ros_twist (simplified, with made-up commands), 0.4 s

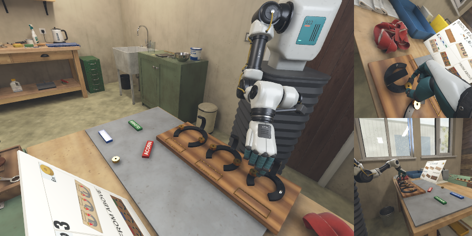R 543 -287 76, 0 0 -100, 99 -16 0, 19, tips 15 23 124, 15 71 126, 7 43 74, -10 40 66, -21 39 59. Base. Camera 928 -525 447, -87 -3 -50, -7 100 5

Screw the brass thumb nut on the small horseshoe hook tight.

twist: {linear: {x: -0.007, y: -0.006, z: -0.019}, angular: {x: -0.01, y: 0.01, z: 1.06}}
gripper: {position: 0.019}
thumb: {thumb_x: 0.000, thumb_y: 0.000, thumb_z: 0.000}
index: {index_x: 0.000, index_y: 0.000, index_z: 0.000}
middle: {middle_x: 0.000, middle_y: 0.000, middle_z: 0.000}
ring: {ring_x: 0.000, ring_y: 0.000, ring_z: 0.000}
little: {little_x: 0.000, little_y: 0.000, little_z: 0.000}
cmd_vel: {linear: {x: 0.000, y: 0.000}, angular: {z: 0.000}}
